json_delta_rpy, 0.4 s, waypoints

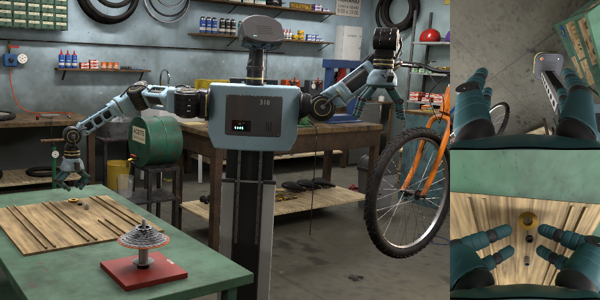R -29 -684 55, 1 1 -100, -67 75 0, 33, tips 19 -24 110, 19 25 110, -19 25 110, -19 -24 110. L 351 368 445, 0 0 -100, 0 -100 0, 112, tips 19 66 131, 19 -66 131, -19 -66 131, -19 66 131. Base. Camera 1946 -57 595, -98 -2 -17, -3 100 4

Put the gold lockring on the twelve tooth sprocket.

{"right": {"position": {"x": -9.4, "y": -0.8, "z": -46.2}, "rotation": {"roll": -0.4, "pitch": 0.6, "yaw": -2.2}, "grip": 0.30, "thumb": {"thumb_x": 0.0, "thumb_y": 0.1, "thumb_z": 0.0}, "index": {"index_x": 0.0, "index_y": -0.6, "index_z": 0.1}, "middle": {"middle_x": 0.0, "middle_y": -0.5, "middle_z": 0.1}, "ring": {"ring_x": 0.0, "ring_y": -0.2, "ring_z": 0.1}}, "left": {"position": {"x": 0.1, "y": 0.0, "z": -0.1}}, "base": {"forward": 0.1, "left": 0.0, "turn_left": 0.0}}
